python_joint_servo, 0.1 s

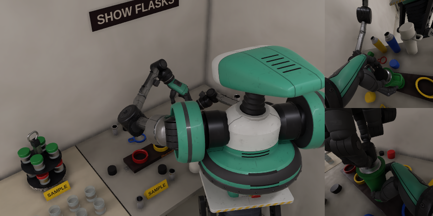R joints 52 -1 -52 42 93 -61 -20, 482 146 95, -56 46 -69, 64 77 0, 52, tips 15 12 125, 24 78 125, 6 80 125, -10 43 56, -22 42 51. L joints 60 35 -49 77 98 -98 -77, 479 146 217, 0 0 -100, 41 91 0, 34, tips 15 -22 124, 24 -72 126, 6 -71 125, -10 -41 57, -22 -41 51. Torso joints 384. Base. Camera -726 345 1116, 80 -7 -60, -12 -99 -3
right.servo_j([0.905, -0.021, -0.905, 0.737, 1.623, -1.072, -0.345])
right.gripper.move(0.052)
right.move_thumb(0.015, 0.012, 0.125)
right.move_index(0.024, 0.078, 0.125)
right.move_middle(0.006, 0.080, 0.125)
right.move_ring(-0.010, 0.043, 0.056)
right.move_little(-0.022, 0.042, 0.051)
left.servo_j([1.055, 0.612, -0.859, 1.343, 1.704, -1.706, -1.352])
left.gripper.move(0.034)
left.move_thumb(0.015, -0.022, 0.124)
left.move_index(0.024, -0.072, 0.126)
left.move_middle(0.006, -0.071, 0.125)
left.move_ring(-0.010, -0.041, 0.057)
left.move_little(-0.022, -0.041, 0.051)
torso.move(0.384)
base.move(0.000, 0.000, 0.000)

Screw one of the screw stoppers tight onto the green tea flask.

right.servo_j([0.907, -0.024, -0.904, 0.730, 1.623, -1.072, -0.348])
right.gripper.move(0.037)
right.move_thumb(0.015, 0.048, 0.116)
right.move_index(0.022, 0.061, 0.122)
right.move_middle(0.005, 0.062, 0.121)
left.servo_j([1.107, 0.546, -0.893, 1.239, 1.706, -1.826, -1.541])
left.gripper.move(0.019)
left.move_thumb(0.016, -0.044, 0.119)
left.move_index(0.022, -0.060, 0.123)
left.move_middle(0.006, -0.061, 0.122)
left.move_ring(-0.010, -0.042, 0.056)
left.move_little(-0.021, -0.041, 0.051)
